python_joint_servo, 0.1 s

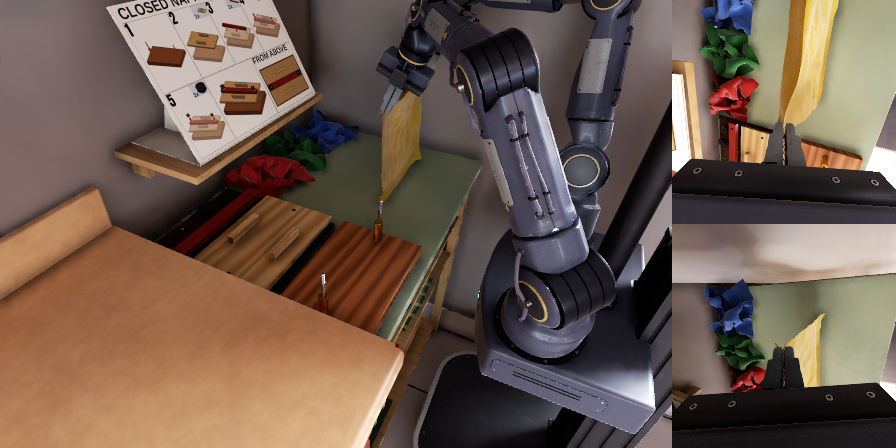R joints 0 8 -16 82 -11 65 73, 489 -397 269, 36 1 -93, -93 0 -36, 2. L joints -40 43 16 65 -39 77 -31, 488 -126 270, 37 -5 -93, -93 -1 -37, 2. Torso joints 438. Base. Camera 161 797 680, 35 -71 -61, -89 -45 1
right.servo_j([-0.002, 0.135, -0.279, 1.427, -0.192, 1.136, 1.279])
right.gripper.move(0.002)
left.servo_j([-0.701, 0.744, 0.288, 1.130, -0.689, 1.343, -0.540])
left.gripper.move(0.002)
torso.move(0.438)
base.move(0.000, 0.000, 0.000)

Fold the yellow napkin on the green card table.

right.servo_j([-0.004, 0.209, -0.267, 1.297, -0.162, 1.137, 1.278])
right.gripper.move(0.001)
left.servo_j([-0.699, 0.799, 0.270, 0.978, -0.725, 1.367, -0.618])
left.gripper.move(0.001)
